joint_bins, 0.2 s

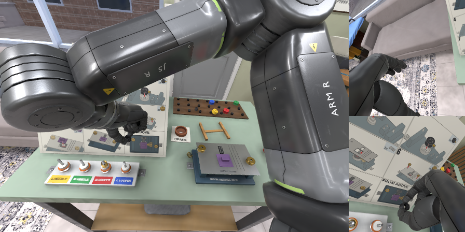R joints 143 14 -106 113 -76 100 -43, 404 -59 141, 0 -1 -100, 66 -75 1, 4, tips 15 33 124, 16 60 125, 7 44 69, -10 41 62, -21 39 56. L joints 132 68 -67 100 92 -109 32, 419 371 312, 0 0 -100, -100 0 0, 96, tips 15 12 123, 21 -106 124, 4 -106 125, -13 -107 122, -28 -104 102. Torso joints 184. Base. Head -29 32. Camera 153 -41 416, 65 -41 -64, -48 -87 8

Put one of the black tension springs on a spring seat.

116 100 130 104 116 121 117 0 128 128 128 128 128 128 128 128 128 128 128 128 128 128 128 128 128 128 128 128 128 128 255 128 128 128 128 128 128 128 128 128 128 128 128 128 128 128 128 128 128 128 128 128
